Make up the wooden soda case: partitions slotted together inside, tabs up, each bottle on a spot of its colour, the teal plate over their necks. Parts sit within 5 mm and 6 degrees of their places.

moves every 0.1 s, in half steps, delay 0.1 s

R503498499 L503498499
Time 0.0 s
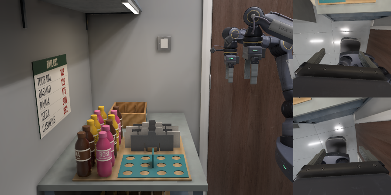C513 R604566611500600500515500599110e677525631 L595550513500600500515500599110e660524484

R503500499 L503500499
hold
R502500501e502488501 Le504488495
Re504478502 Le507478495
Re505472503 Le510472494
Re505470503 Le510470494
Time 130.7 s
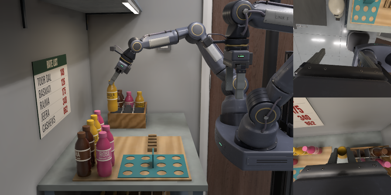C513 R452564611443582503506500600027e562504621 L563550457500600500504500600110e640502468

R531446604502522501500
R532444607500524500500
R532446607499524502500
R532446607499524502500
R532452607502524501500
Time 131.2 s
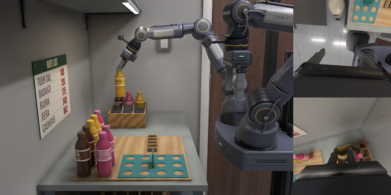C513 R460551638445582515526501596027e571500627 L563550458500600500504500600110e640502468

R532460607502522501500
R532470612500522500500
R533478610500522500500
R528492596500516500500
R523502576502510501500
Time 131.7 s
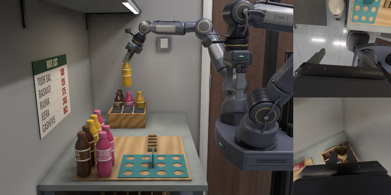C513 R468545665449582525543500590027e574501631 L563550458500600500504500600110e640502468

R517516546
R512524526
R505518507
hold
hold
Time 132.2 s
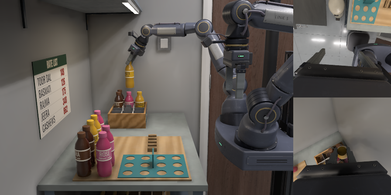C513 R470549672449582526545500589027e575501633 L563550458500600500504500600110e640502468

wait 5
R504496497
hold
R503496499
hold
R503508499
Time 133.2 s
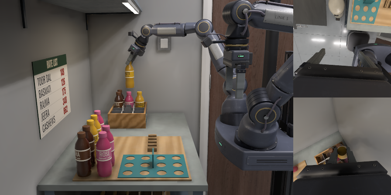C513 R470549671449582526545500589027e575501633 L563550458500600500504500600110e640502468

R501528498
R503550499
R503570499
R503574499498500499500
R503568499
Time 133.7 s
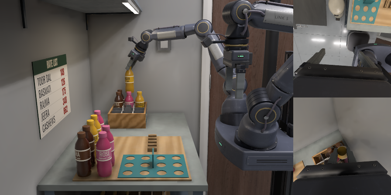C513 R470561671449582526545500589027e574502634 L563550458500600500504500600110e640502468

R504560500
R505552498
R504552497
R503562499
R502568501
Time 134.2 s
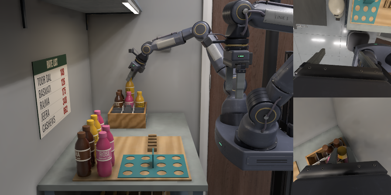C513 R470577671449582525545500589027e571504635 L563550458500600500504500600110e640502468

R504568500
R503556499
R503540499
R503524499500500500518
hold
